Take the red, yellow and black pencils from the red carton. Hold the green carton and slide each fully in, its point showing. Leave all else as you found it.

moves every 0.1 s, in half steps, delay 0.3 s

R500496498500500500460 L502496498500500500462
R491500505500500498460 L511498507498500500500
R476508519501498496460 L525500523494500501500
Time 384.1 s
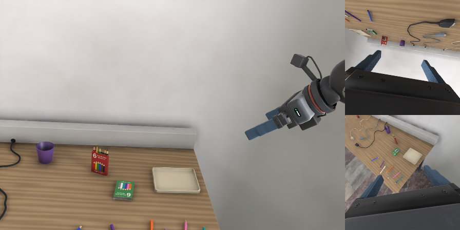C526 R560594438441572537555501584110e706576367 L418631392511545588401498513110e390670237

R457518538501498492460 L545504544488498500500
R441526555500496488460 L563508562484496500500
R430530564500496486468 L575508572482496501500
R427530567502496486500 L577508574480498501500
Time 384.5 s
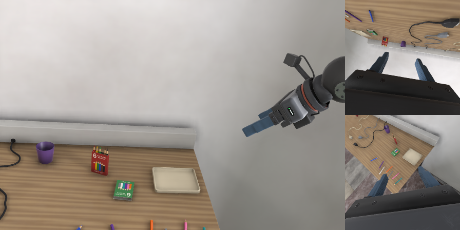C526 R557595441442573537554500584072e704575371 L421631395511548587401498513072e391669241

R430526560502496486500 L574504568480498501500
R435522556502496488500 L569502561482498501500
R444520548501498490500 L562502552486496500500
R459514536501498494500 L546500540490498501500
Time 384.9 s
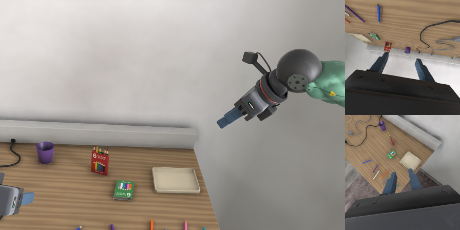C526 R542602456450579535551494586032e691573394 L436634411509560580401500511072e393664262

R469508525501498496500e452554563 L532498528492498501500
R476504517501498496500e460566558 L525498519494498501500
R478506517501498496500e457564554 L525500519494500501500
R478508519501498496500e460544544 L525500523494500501500
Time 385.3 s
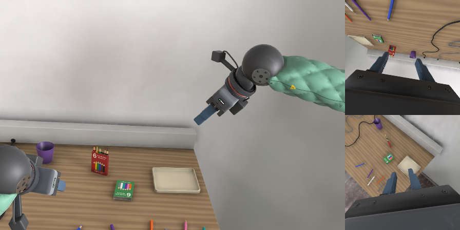C526 R530607466455583534548491587032e675583415 L449635423507568573400500509072e399657281

R478508519501500496500e466506529 L525498523494498499500
R477508521501500496500e468464515 L527500522494498499500
R475508522499498494500e466426503 L530500524494500501500
R473508522499498494500e461410497 L532500526492500501500
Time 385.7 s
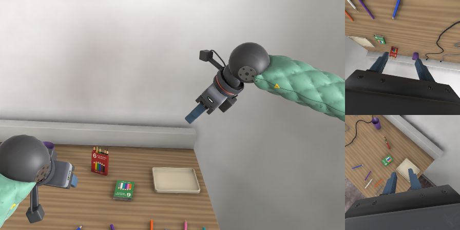C526 R525609471458584534547489587032e668590423 L454636428506572569400501508072e402654289

R469508525501498496500e455408496 L532498528492498501500
R469508526501496496500e449412497 L532500530492498501500
R464512531499496494500e431406499 L539502537490498501500
R453516543499496492500e413416512 L551502547488498500500
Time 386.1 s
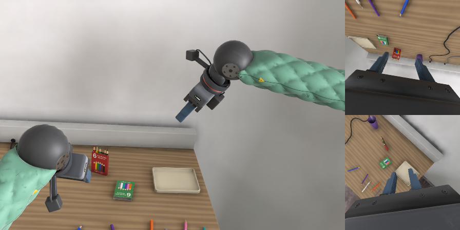C526 R519612477461586533546487588032e662573422 L460637434506576565400501508072e407650297

R446520548501496490500e400440524 L560502554486498500500
R443524552501496490500 L563504558484496502500
R437524557500496488500 L567504561484496502500
R432524560500496488500 L567510561484496502500
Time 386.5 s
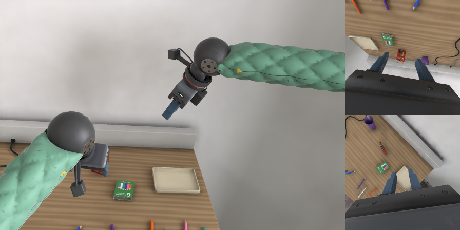C526 R509616486466589531542485589032e646555423 L470638444505581558400501506072e415645310

R426526563498494488500 L567528563482496501500
R430528562498494488500 L549552548482496501500
R432528562500494488500 L528578530486498502500
R448526546501496490500 L508576511492498501500e533534518
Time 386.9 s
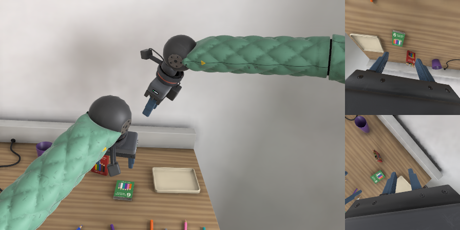C526 R495623500473592529537482591032e623548429 L484642458502588547400501503072e431637326

R467524527501498492500 L500558502494498501500e526536511
R491516509 L502530500e517518508
R502506500 L504512499e513510506
R504500497 L502500500
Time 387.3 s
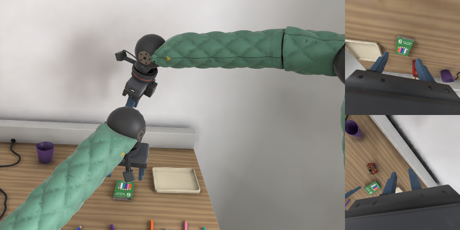C526 R484630510480594527533480592032e603548433 L488657463501592539400500501072e438641330

hold
hold
hold
hold
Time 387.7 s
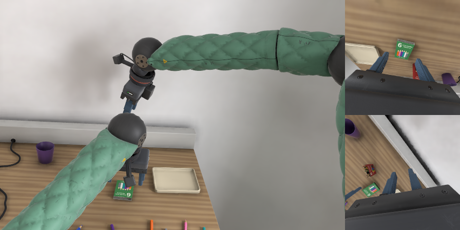C526 R484632511480594528533480592032e602548433 L488659463500592539400500501072e438642331

R501494496
L501496496
hold
hold
hold
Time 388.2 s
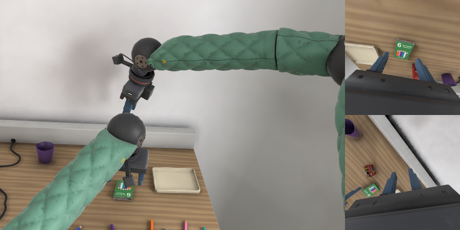C526 R484632511480594528533479592032e602548433 L488660463500592539400500501072e438642331

hold
hold
R501494496 L501494496
R501492494 L501492496
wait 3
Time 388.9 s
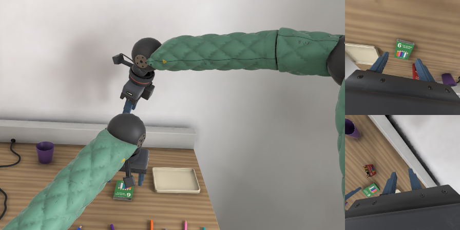C526 R484632511480594528533479592032e602548433 L488660463500592539400500501072e438642330

L500512502
L499526506
L499534510
L499532510
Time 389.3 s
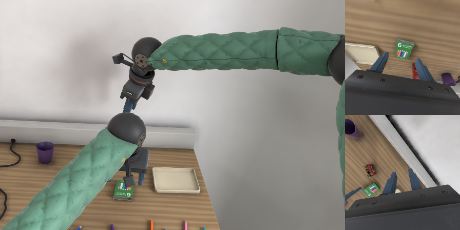C526 R484631510480594528533479592032e602548433 L488659463500592539400500501072e438642330

L501526508
L501514504
hold
L500498498
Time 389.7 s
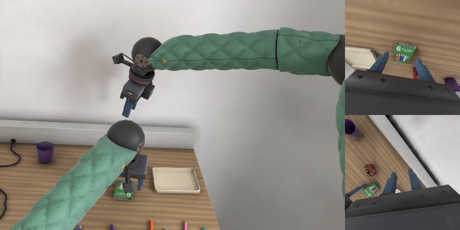C526 R484631510480594528533479592032e602548433 L488666465501592539400500501072e439645331

hold
hold
L502496498500500500473
hold
hold
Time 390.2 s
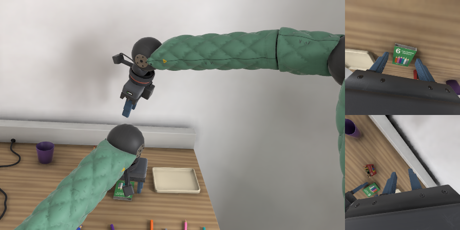C526 R484631510480594528533479592032e602548433 L488668466500592539400500501072e440646331

hold
L499492496
L499474496
L499456496498498500496
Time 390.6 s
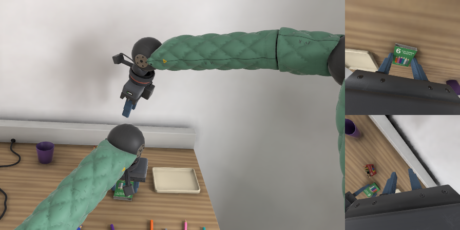C526 R484631510480594528533479592032e602548433 L488668466501592539400500501049e440646331

L495456495492486499500
L489470491486474498500
L484484490482468499500
L486490490482468499500
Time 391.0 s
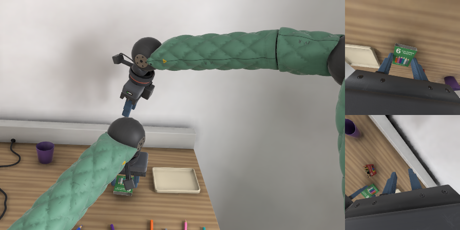C526 R484631510480594528533479592032e602548433 L488662466499593537400500497049e441641332

L486490490479468497500e532462524
L486490488481468495500e525454523
L488488488481466495500e525450519
L490490487483468492500e527456522
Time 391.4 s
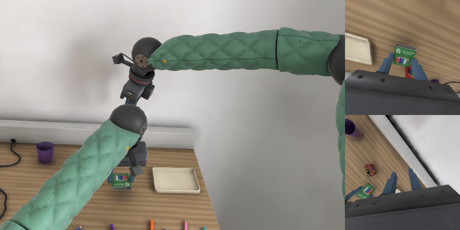C526 R484631510480594528533479592032e602548433 L485660465494597525403500477049e444637335

L488488489482468490500e529458520
L486490488482466490500e529462518
L490490489484468488500e529462518
L490490489484468488500e533474520
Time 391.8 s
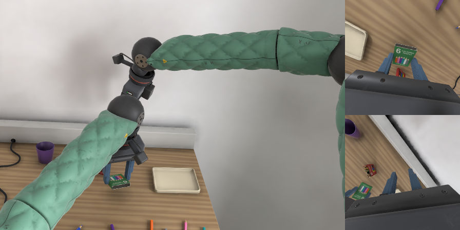C526 R484631510480594528533479592032e602548433 L482659463496600508413500451049e447625339

L490488489486468488500e531484518
L492492489486468486500e529484518
L491490491486466484500e529488516
Re486520512 L493490491488466484500
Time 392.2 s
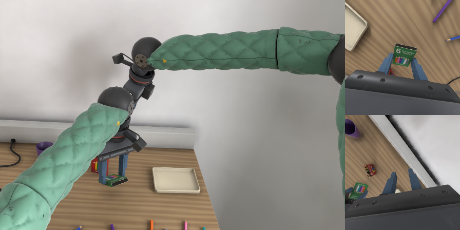C526 R484631510480594528533479592032e602547433 L480658461503600497425500434049e449619340

L493490491490466483500
Re485518510 L493492491490468483500e522502511
Re485510508 L491490493490468483500e515490508
L493490493492468483500
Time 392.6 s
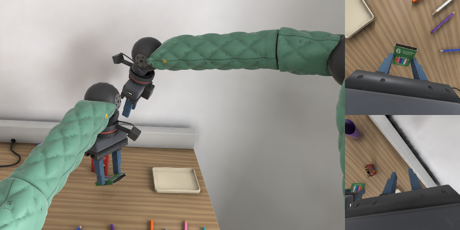C526 R484631510480594528533479592032e603548433 L478656460516598490444500417049e450617340

L493490493493466481500
L493492495495466480500
L493492495495468480500
L493490495497468478500
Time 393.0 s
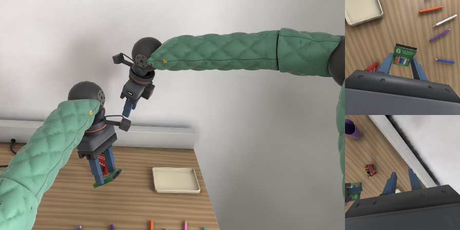C526 R484631510480594528533479592032e603548433 L476655459533594489468500405049e447617339

L494490497497468480500
R499496494498498500500 L492490497499466480500
R492500483495498497500 L494492497501468480500
R481506468491500493500 L492490497501468480500
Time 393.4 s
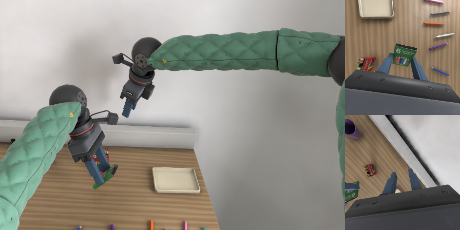C526 R484631510480594528533479592032e603548433 L474654459548588496492500400049e441622335

R467510448486500490500 L490490499503468479500
R458516433482498484500 L488490500505466479500
R453520424477498483500 L490492499505468479500
R448520418475498483500 L490490499505468481500
